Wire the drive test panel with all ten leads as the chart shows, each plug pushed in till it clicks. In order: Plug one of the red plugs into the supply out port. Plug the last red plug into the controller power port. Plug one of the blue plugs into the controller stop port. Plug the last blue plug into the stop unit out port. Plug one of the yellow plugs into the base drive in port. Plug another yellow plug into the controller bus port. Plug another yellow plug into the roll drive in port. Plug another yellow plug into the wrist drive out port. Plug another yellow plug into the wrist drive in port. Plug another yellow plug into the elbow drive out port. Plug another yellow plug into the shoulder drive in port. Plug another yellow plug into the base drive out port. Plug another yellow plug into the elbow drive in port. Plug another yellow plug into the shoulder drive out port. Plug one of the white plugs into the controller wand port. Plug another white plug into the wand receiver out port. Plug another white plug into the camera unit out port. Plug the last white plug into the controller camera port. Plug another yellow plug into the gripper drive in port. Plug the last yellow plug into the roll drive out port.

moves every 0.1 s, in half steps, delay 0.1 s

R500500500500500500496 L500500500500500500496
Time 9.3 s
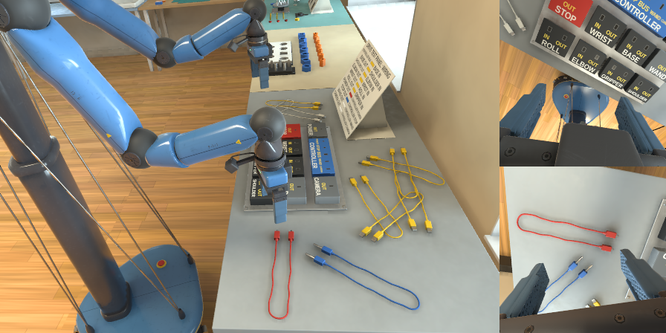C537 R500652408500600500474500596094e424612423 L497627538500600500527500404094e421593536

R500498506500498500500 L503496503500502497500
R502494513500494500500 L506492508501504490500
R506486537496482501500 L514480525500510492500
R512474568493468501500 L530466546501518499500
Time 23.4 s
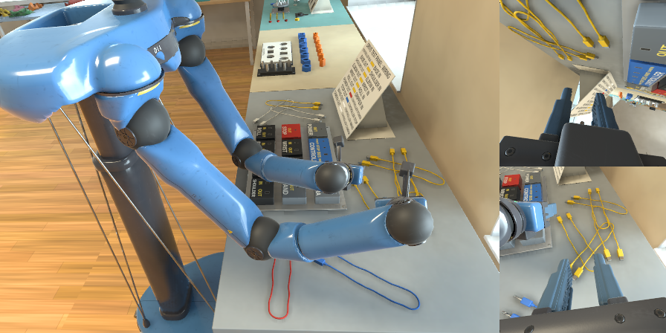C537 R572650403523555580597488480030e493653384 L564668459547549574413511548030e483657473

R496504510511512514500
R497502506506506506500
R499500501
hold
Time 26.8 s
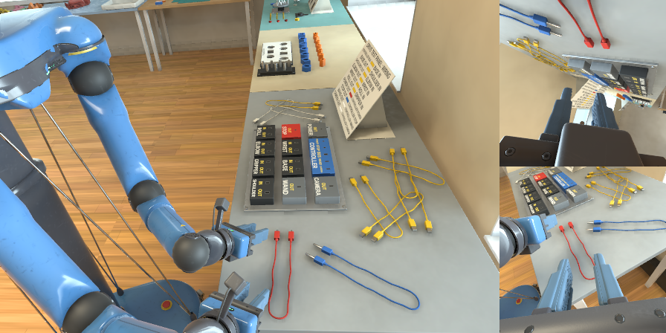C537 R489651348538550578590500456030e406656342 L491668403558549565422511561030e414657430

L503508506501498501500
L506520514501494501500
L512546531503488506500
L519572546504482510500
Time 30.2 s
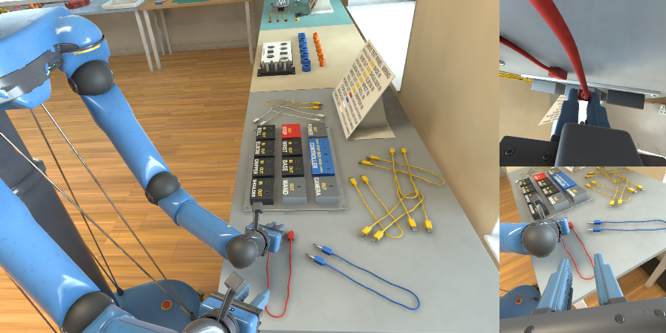C537 R489651348538550578590500456030e407656342 L502689429539553575411501546015e422659440

R505512524 L473472490465508499500
R512528551 L467490485453510499500
R521542576 L462494482446514498500
R524554593 L459496482442516496500
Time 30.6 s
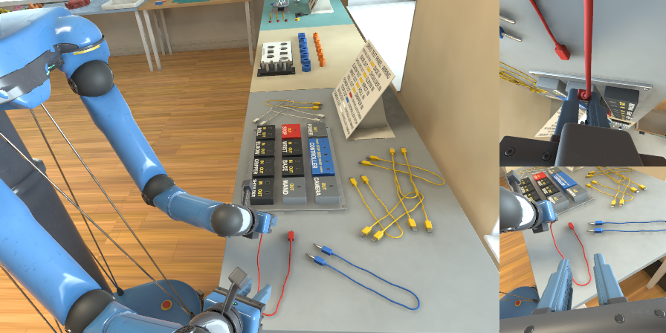C537 R491654354538550578590500457030e406658346 L497683426543569558414513549015e417664446

R525560603500502500500 L459496482441516495500
R527562604 L460496483442518491500
R527560604 L460494483443518489500
R527560604500502500500 L466494483450516491500
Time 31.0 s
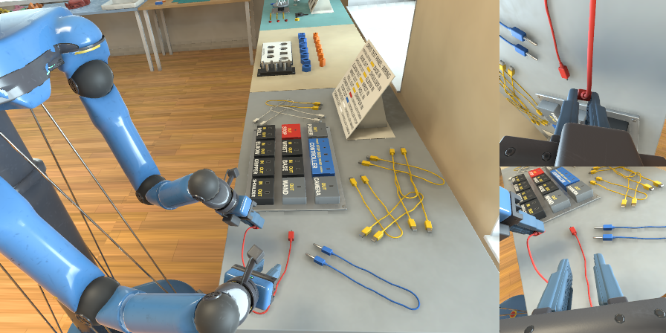C537 R497667376538550578590500456030e403663357 L488682422552584516422539548015e406673458

R528562606 L472496486460514492500
R527562604 L483498492474510495500
R527560602 L490500496487506499500
R524554590500502500500
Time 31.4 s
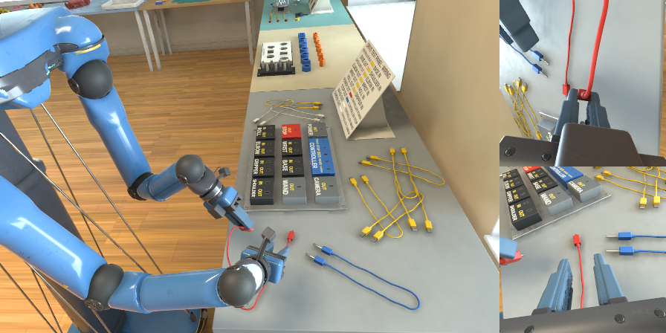C537 R503681400538550578590500456030e403665367 L482681419556581485429557541015e396677469

R521544573
R513526547
R507510524 L500498500
R503504508
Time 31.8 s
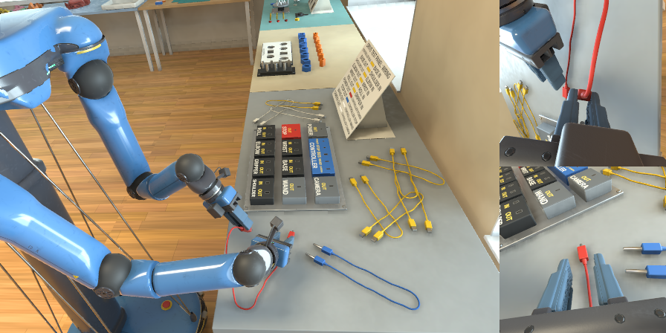C537 R507691416539550577589500455030e405664373 L481681419556581483429558541015e395677470

hold
hold
hold
R506504511
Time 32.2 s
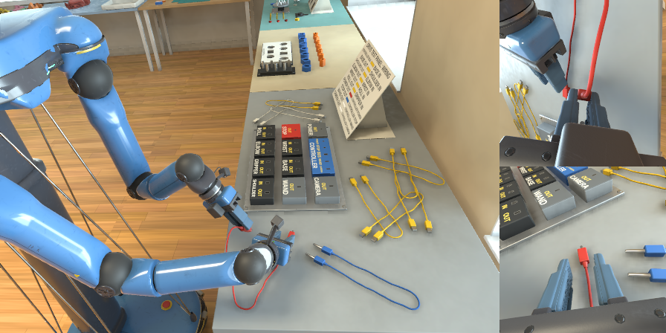C537 R508691417539550577589500455030e405664374 L481681419556581483429558541015e395677470

R512512525
R519522541
R522528546501502501500
R516528535
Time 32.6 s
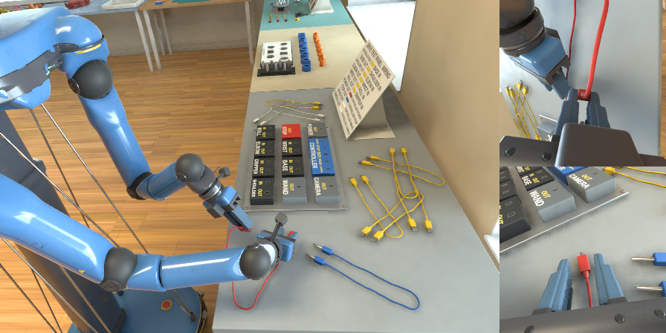C537 R511695424539550577589500455030e408663376 L481681419556581483429558541015e395677470

R509522517
R500512506
hold
R499500499
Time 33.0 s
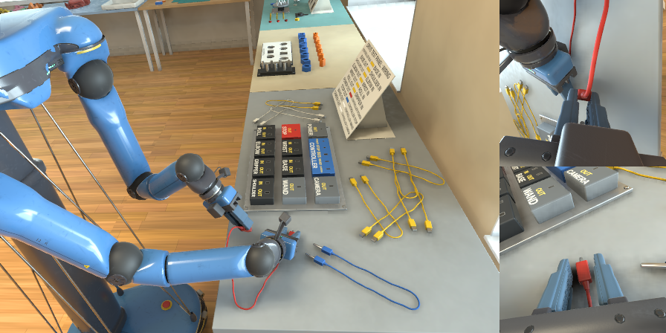C537 R513699427539550577589501454030e410661378 L481681419556581483429558541015e395677470

R500500500500500500470
hold
hold
hold
hold
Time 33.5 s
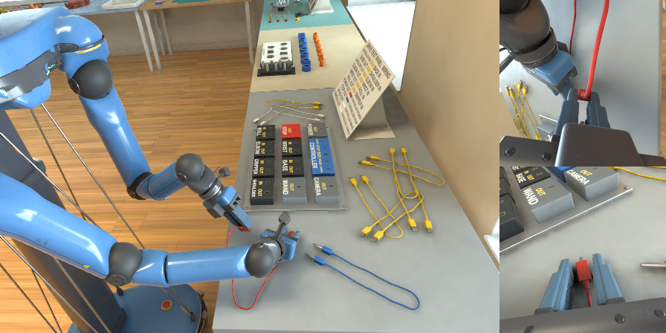C537 R513699427539550577589501454020e410661378 L481681419556581483429558541015e395677470

hold
hold
hold
R500480500 L506498506499498501500
R500454500499498499500 L516494518494494506500
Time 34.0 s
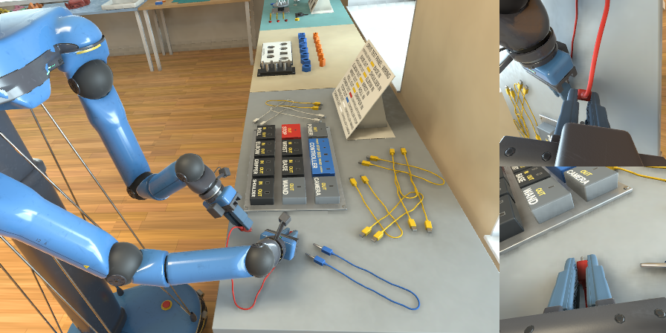C537 R513699427539550577589501454015e410661378 L482681419556581483429558541015e395677470

R501430501496496496500 L534486545487484516500
R501422504491492489500 L555480570480474526500
R503442511481482479500 L572476587475468531500
R504470516473472468500 L580474598471466536500
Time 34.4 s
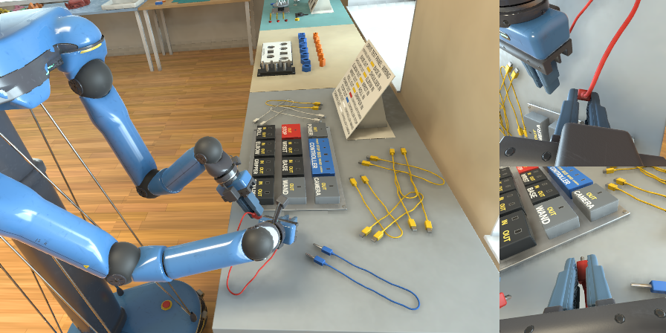C537 R513684428539552576591492459015e410661378 L491678431546586480417550523015e403675469

R507482518467464459500 L583470604468464536500
R507486518463462458500 L583470604468464533500
R507486518463460458500 L582470602468466530500
R504484518464458459500 L580470601468466527500
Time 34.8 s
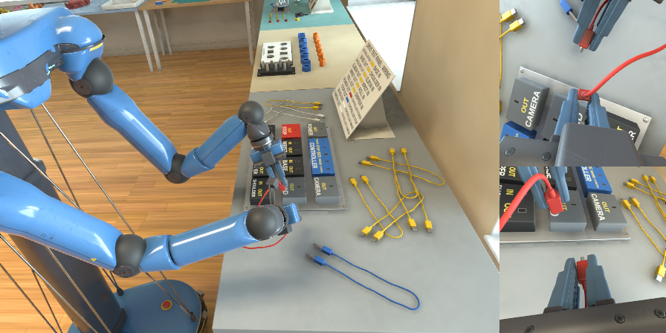C537 R515680432535561571589454497015e415656382 L512671456527590467404524485015e431664478

R504482518464458459500 L573472591469470523500
R504484518464458459500 L563476578473474519500
R504484518466456461500 L542484552483482512500
R506484517464456462500 L520490525492492506500
